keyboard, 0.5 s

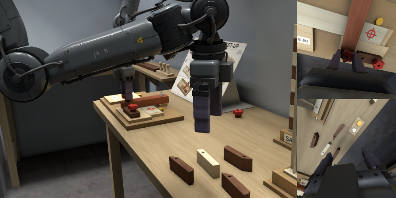R 110 223 636, 0 100 0, -41 0 -91, 94. L -109 338 1296, 0 100 0, 41 0 -91, 36. Base. Camera 1222, -2 27 96, 100 6 0

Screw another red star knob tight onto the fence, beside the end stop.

L> d1 f1 e59 x10
